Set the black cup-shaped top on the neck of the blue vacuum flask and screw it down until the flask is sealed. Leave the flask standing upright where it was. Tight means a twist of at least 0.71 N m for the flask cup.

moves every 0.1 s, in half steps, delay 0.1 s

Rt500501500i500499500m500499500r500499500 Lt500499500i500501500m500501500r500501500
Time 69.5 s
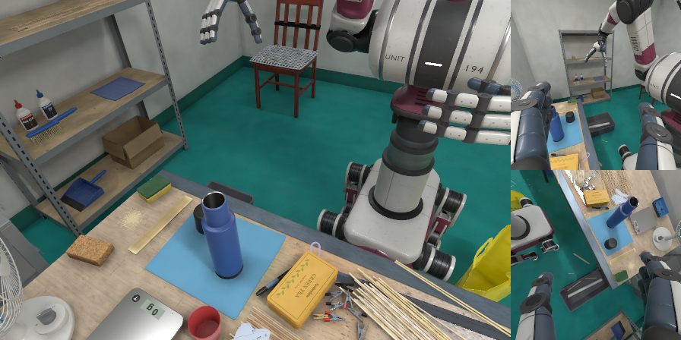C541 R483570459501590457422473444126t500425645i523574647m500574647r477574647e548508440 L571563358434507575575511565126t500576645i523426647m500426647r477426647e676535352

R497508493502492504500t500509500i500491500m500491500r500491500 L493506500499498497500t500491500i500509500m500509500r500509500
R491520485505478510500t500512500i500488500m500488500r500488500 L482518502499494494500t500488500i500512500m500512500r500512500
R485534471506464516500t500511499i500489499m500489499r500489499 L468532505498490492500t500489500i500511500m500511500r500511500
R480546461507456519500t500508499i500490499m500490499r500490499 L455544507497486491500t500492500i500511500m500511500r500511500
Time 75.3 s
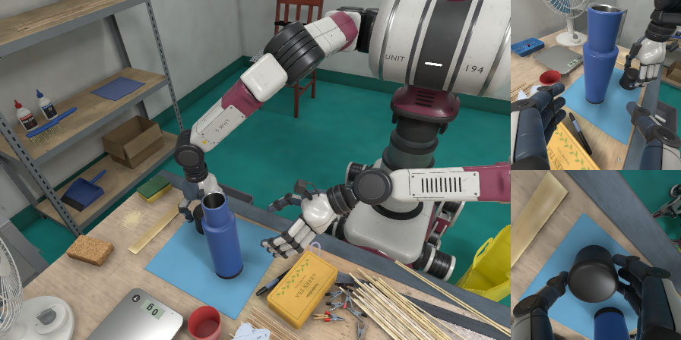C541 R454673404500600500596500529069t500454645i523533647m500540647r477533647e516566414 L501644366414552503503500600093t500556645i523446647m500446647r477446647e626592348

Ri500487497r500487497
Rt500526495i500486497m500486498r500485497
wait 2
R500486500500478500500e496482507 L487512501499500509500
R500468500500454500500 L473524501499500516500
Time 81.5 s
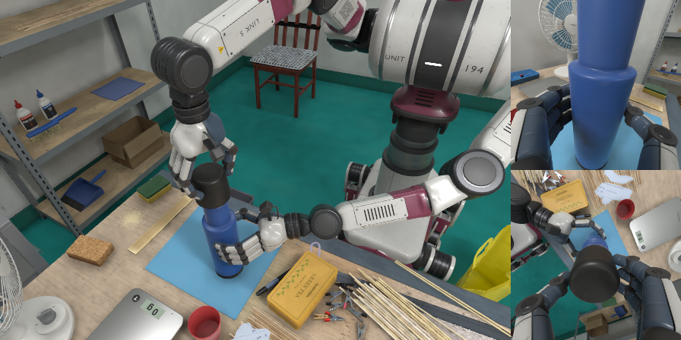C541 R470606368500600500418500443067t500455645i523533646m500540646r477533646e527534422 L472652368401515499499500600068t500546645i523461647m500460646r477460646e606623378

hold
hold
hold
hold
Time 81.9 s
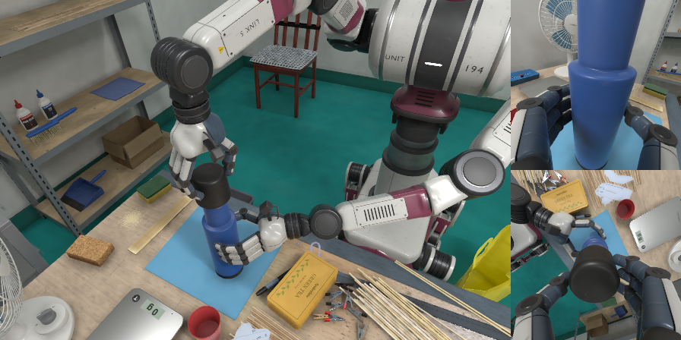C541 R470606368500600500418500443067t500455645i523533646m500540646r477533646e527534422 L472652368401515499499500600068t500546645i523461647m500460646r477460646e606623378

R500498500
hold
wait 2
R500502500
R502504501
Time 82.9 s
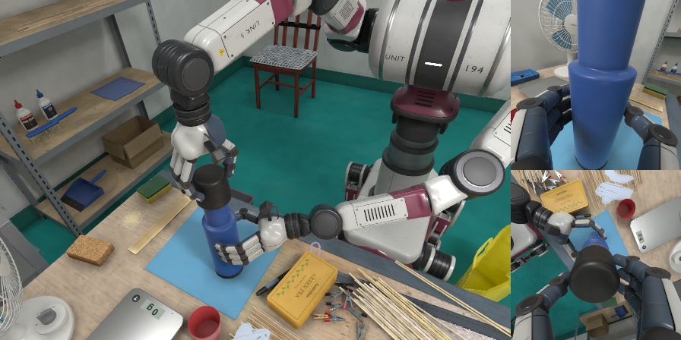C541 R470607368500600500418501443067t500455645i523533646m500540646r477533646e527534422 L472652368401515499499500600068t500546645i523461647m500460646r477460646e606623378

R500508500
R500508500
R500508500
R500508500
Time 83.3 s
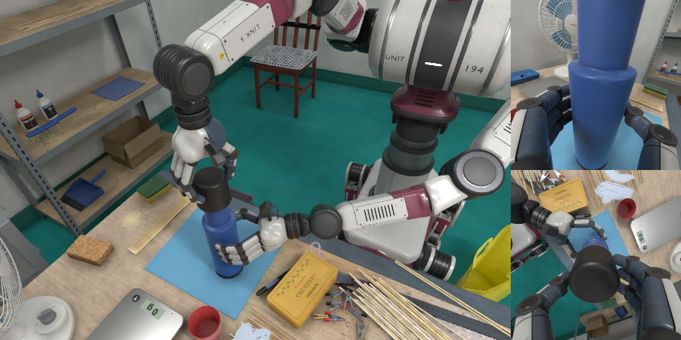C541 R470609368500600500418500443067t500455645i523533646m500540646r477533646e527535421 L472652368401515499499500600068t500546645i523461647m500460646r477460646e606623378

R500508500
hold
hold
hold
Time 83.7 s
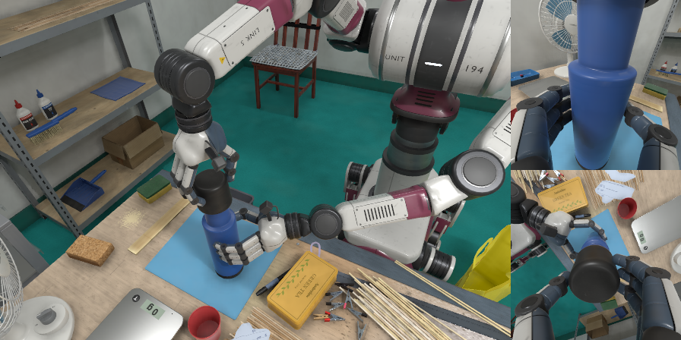C541 R470611368500600500418500443067t500455645i523533646m500540646r477533646e527535421 L472652368401515499499500600068t500546645i523461647m500460646r477460646e606623378

R502516501500498500500e491500503
R502534501e488504504
R500542500500496500500e489508502
R501542498e491512496
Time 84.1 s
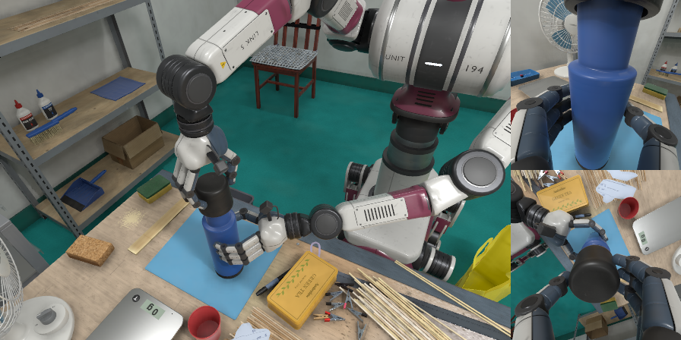C541 R470614368500600500418501443067t500455645i523533646m500540646r477533646e525535422 L472652368401515499499500600068t500546645i523461647m500460646r477460646e606623378

R500534500500496500500e492508502
R500524500e491506503
R500516500
R500510500500504500500
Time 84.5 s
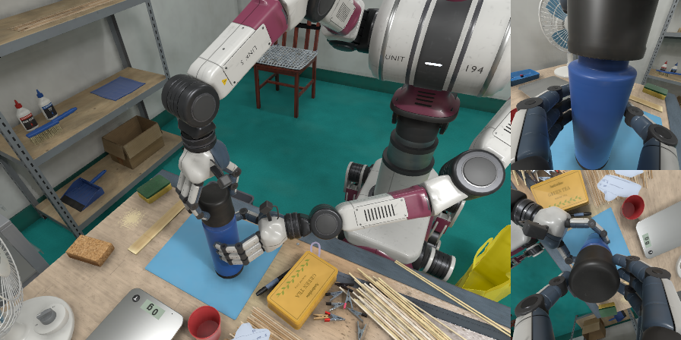C541 R470622368500600500420501441067t500455645i523533646m500540646r477533646e523538422 L472652368401515499499500600068t500546645i523461647m500460646r477461646e606624378

R499506502500522500500e513508487
R499508502500546500500
R499508502500574500500e531516475
R499506504500596500500e531520470
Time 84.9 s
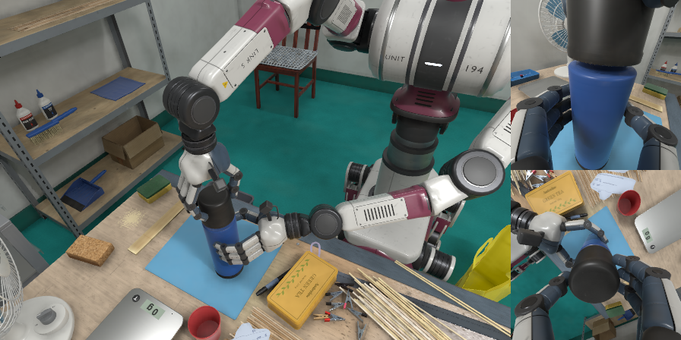C541 R470622368500600500408500460067t500455645i523532646m500540646r477533646e527539419 L472652368401515499499500600068t500546645i523461647m500460646r477461646e606623378

R501506503501606498500
R501508503501610498500
R501508503500610500500
R502508504500610500500
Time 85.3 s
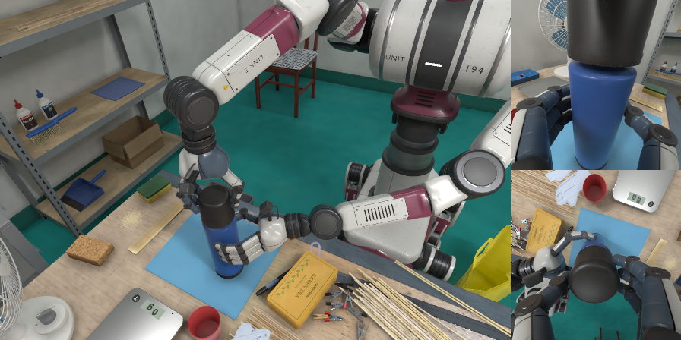C541 R470622369500600500403500526067t500455645i523532646m500540646r477533646e530542415 L472652368401515499499500600068t500546645i523461647m500460646r477461646e606623378

R502508504501610498500e513510492
R501508503501610498500e506508494
R501508503500610500500
R503508502500608500500
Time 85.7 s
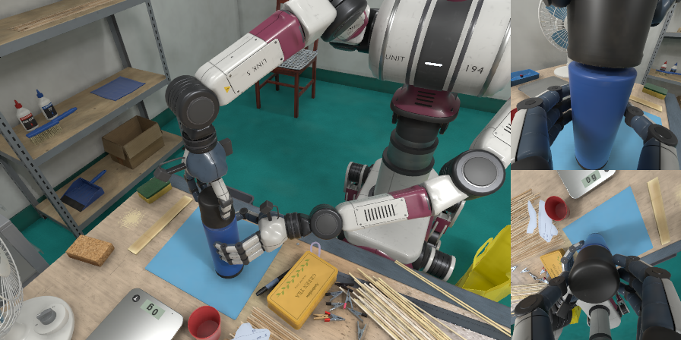C541 R470622369500600500460500592067t500455644i523532646m500540646r477533646e534544413 L472652368401515499499500600068t500546645i523462647m500460646r477461646e606623378

R504508501500608500500
R502508501499610497500
R503508499498610499500
R503508499500610500500e506506494
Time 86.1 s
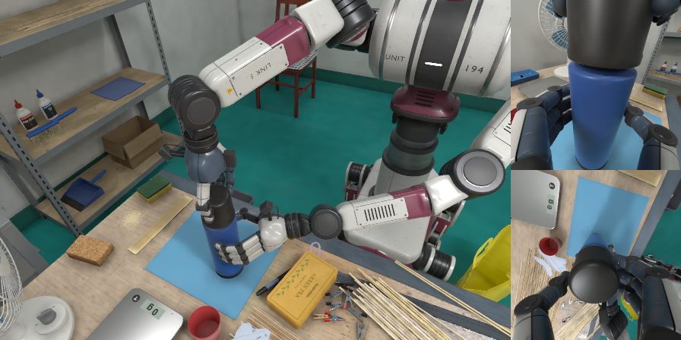C541 R471623369500600499537501593067t500455644i523532646m500539646r477532646e537547410 L472652368401515499499500600068t500546645i523462647m500460646r477461646e606623378

R504508498500610500500e499502497
R501508498500610500500e501502498
R501508498500608500500e500500500
R502508497500608500500e501504498
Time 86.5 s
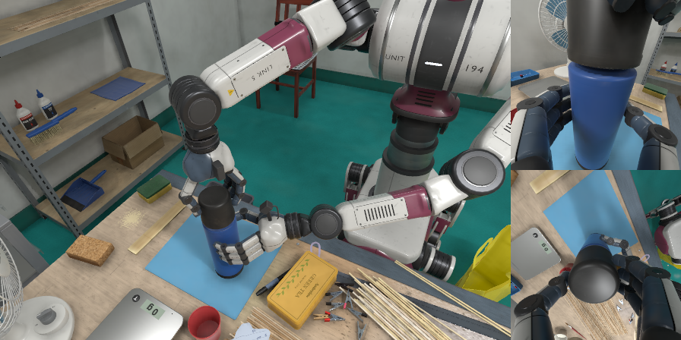C541 R471623369500600500588501547067t500455644i523532646m500539646r477532646e538547410 L472652368401515499499500600068t500546645i523462647m500460646r477461646e606623378

R501508498498610499500e501502498
R501508498500610500500e501504498
R499508497500610500500e500502500
R499508497500610500500e497504498
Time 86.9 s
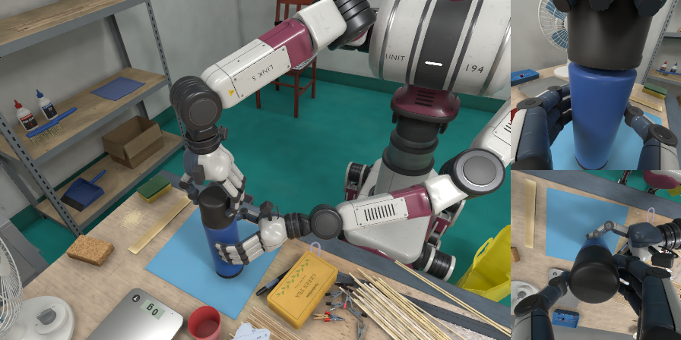C541 R472623369500600500595500470067t500455644i523532646m500540646r477533646e537547410 L472652368401515499499500600068t500546645i523462647m500460646r477461646e606623378

R499508497500610500500e502512494
R499508497501608498500e499510497
R498508499500608500500e498508496
R498508499500608500500e498504499
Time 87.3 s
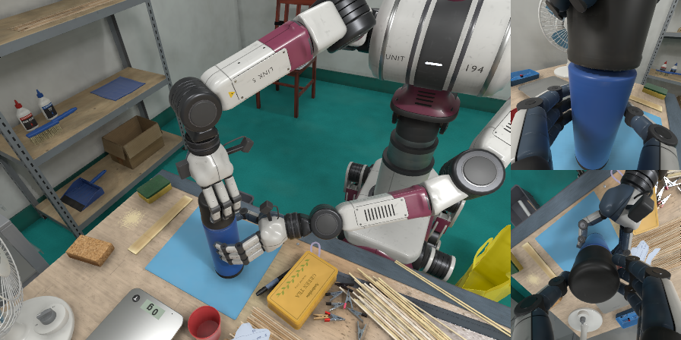C541 R471623368500600500545500411067t500455644i523532646m500539646r477532646e537548410 L472652368401515499499500600068t500546645i523462647m500460646r477461646e606623378

R498508499500602500500e494504498
R497508501500592500500
R497508501500578500500
R500508500501568498500
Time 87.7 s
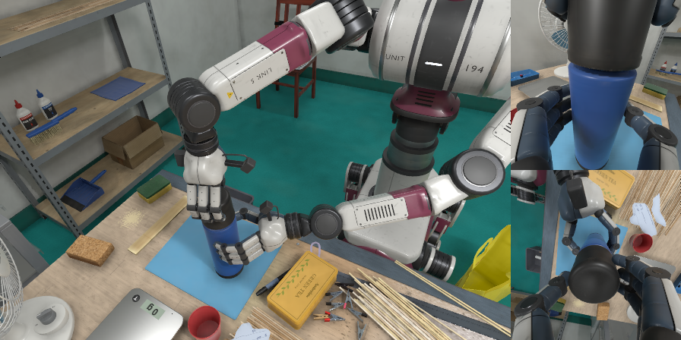C541 R471623368499600500468500405067t500455644i523532646m500540646r477532646e537550409 L472652368401515500499500600068t500546645i523462647m500460646r477461646e606623378

R499508502501558498500e492500502
R497508501500550500500e492494505
R499508502500540500500
R499508502500532500500
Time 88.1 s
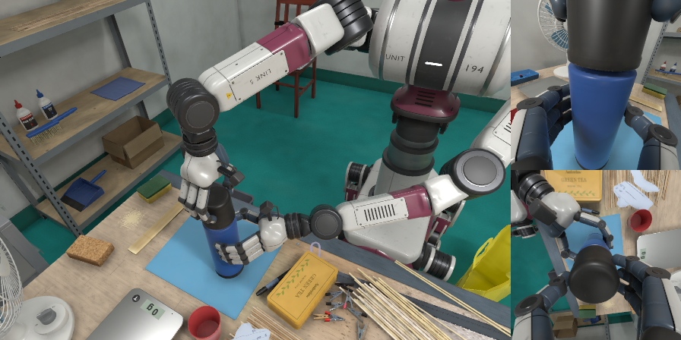C541 R471623368500600500434500425067t500455644i523532646m500539646r477532646e537549410 L472652368401515500500500600067t500545644i523461647m500460646r477460646e606622378

R499508502500526500500
R497506501500524500500
R497508501500520500500
R497508501500516500500
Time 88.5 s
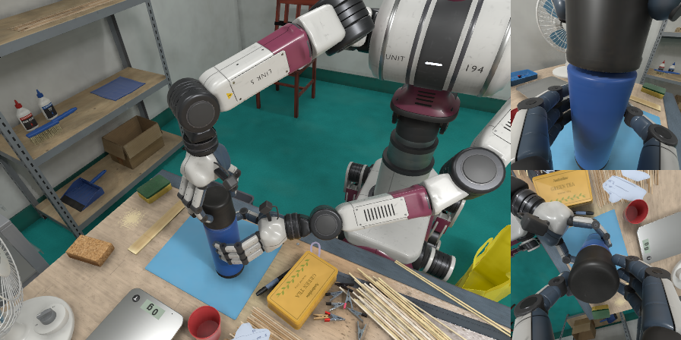C541 R471623368500600500425500434067t500455644i523532646m500539646r477532646e537550409 L472652368401515501501500600067t500545644i523461647m500460646r477460646e606622377

hold
Li500516497r500516498
hold
hold
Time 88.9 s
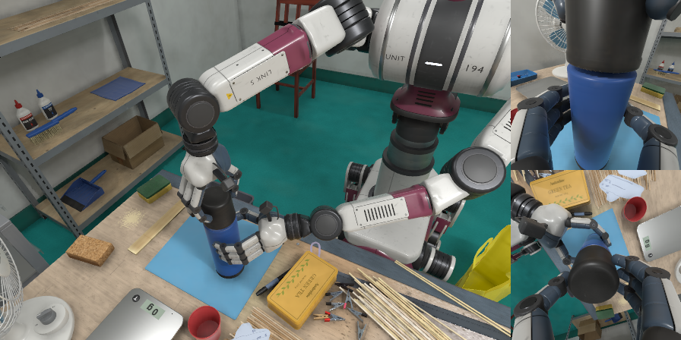C541 R471623368500600500422500437067t500455644i523531646m500539646r477532646e537550409 L472652368401515501501500600066t500545644i523461647m500460646r477460646e606622377

hold
R497506501500510500500
R497506501500514500500
hold
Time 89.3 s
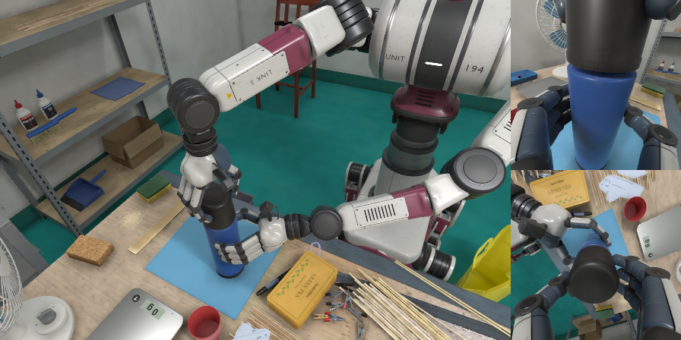C541 R471623368500600500421500438067t500455644i523531646m500539646r477532646e537550409 L472652368401515501501500600066t500545644i523461647m500461647r477460647e606622377

R499506502500510500500
hold
hold
hold
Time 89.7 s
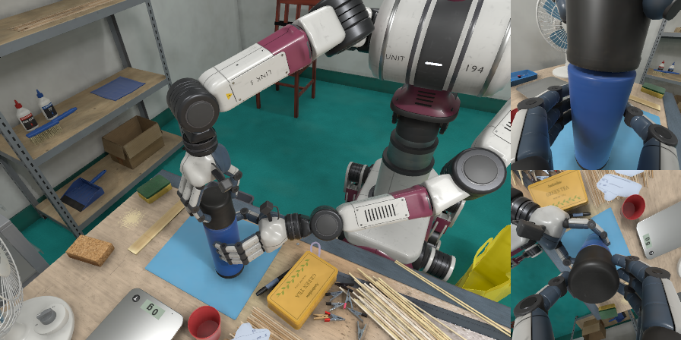C541 R471623368500600500419500441067t500455644i523531646m500539646r477532646e537550409 L472652368401515501501500600066t500545644i523461647m500461647r477460647e606622377

hold
hold
hold
hold
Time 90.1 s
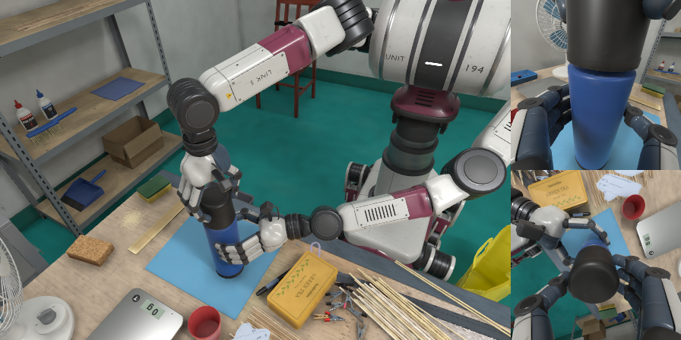C541 R471623368500600500419500441067t500455644i523531646m500539646r477532646e537550409 L473652368401515501501500600066t500545644i523461647m500461647r477460647e606622377

R499504502500498500500t500514499i500494499m500494500r500493499
R500502500500492500500t500501500i500499500m500499500r500499500
R500502500500496500500t500498500i500501500m500501500r500501500
R500502500500500500500t500497500i500502500m500502500r500503500
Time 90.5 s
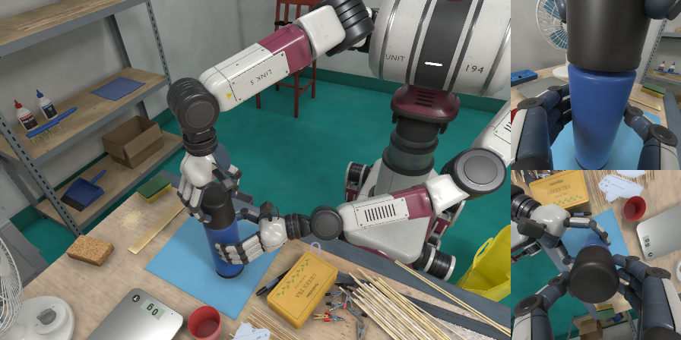C541 R471623368500600500422500437069t500453644i523533646m500540646r477533646e537550409 L472652368401515501501500600066t500545644i523461647m500461646r477461647e606623377

Rt500497500i500504500m500504500r500504500
R500502500501494498500t500495500i500511500m500506500r500511500
R500502500501458498500t500497500i500515500r500512500
R501500498500424500500t500500501i500510500m500503500r500509500
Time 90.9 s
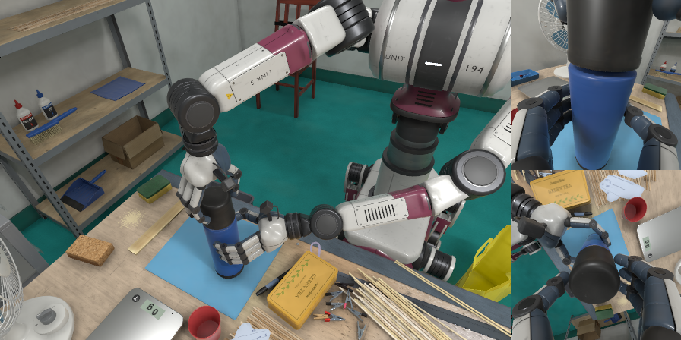C541 R471623368500600500423500436076t500450644i523537646m500544646r477538647e537550409 L472652368401515500500500600066t500545644i523461647m500461646r477461647e606623378

R503500499499428502500t500503500i500504500r500504500
R503500502500450500500r500501500
R502500501500474500500t500502500
R500500500
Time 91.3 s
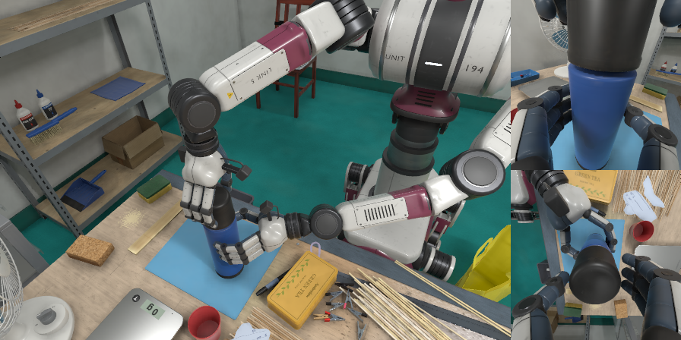C541 R471623368500600500461500408078t500451645i523547646m500546646r477546647e537548410 L472652368401515499499500600066t500545644i523461647m500461646r477461647e606623378

hold
Rt500504500i500495500m500495500r500496500
Rt500505500r500495500
Ri500495500m500495500r500495500
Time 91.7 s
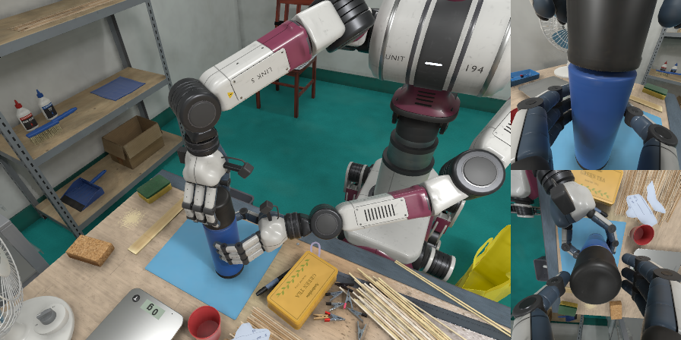C541 R471623368500600500464500407076t500452645i523546646m500546646r477546647e537548410 L472652368401515499499500600066t500545644i523461647m500461646r477461647e606623378

Rt500505500i500495500m500499500r500495500
Rt500499500i500495500r500495500
Ri500495500r500495500
Rt500499500i500495500r500495500
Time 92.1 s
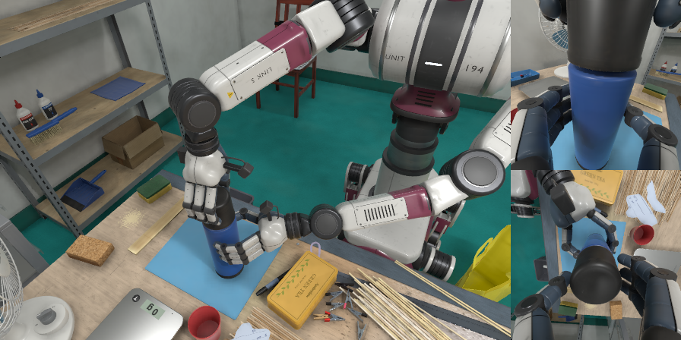C541 R471623368500600500464500407071t500454645i523539646m500544646r477539647e537548410 L472652368401515499499500600066t500545644i523461647m500461646r477461647e606623378

Ri500495500r500495500
Ri500495500r500499500
Ri500495500
Rt500505500i500499500m500498500r500498500
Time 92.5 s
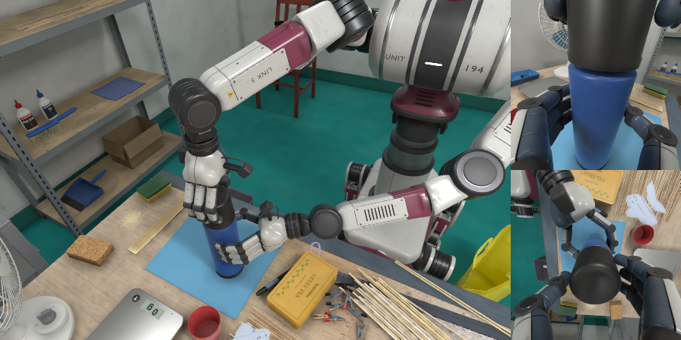C541 R471623368500600500464500407072t500454645i523534647m500543646r477537647e537548410 L472652368401515499499500600066t500545644i523462647m500461646r477461647e606623378

Rt500514499i500495499m500493500r500492499
Rt500524497i500490498m500488499r500488498
Rt500525496i500487498m500486499r500486498
Rt500526495i500486497m500485498r500485497
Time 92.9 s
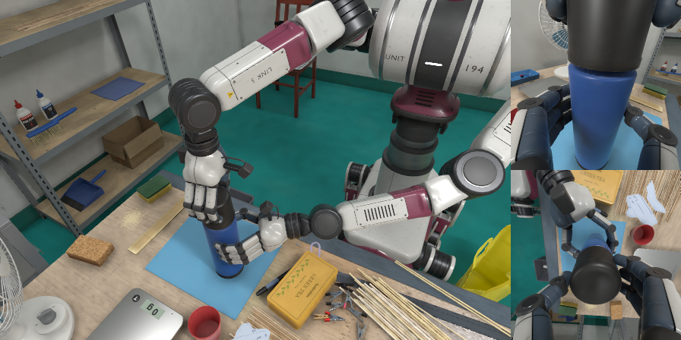C541 R471623368500600500464500407068t500457645i523533646m500542646r477536647e537548410 L472652368401515499499500600066t500545645i523462647m500461646r477461647e606623378

Rr500484497
hold
Rr500485497
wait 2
R500504500500502500500
R500506500500506500500
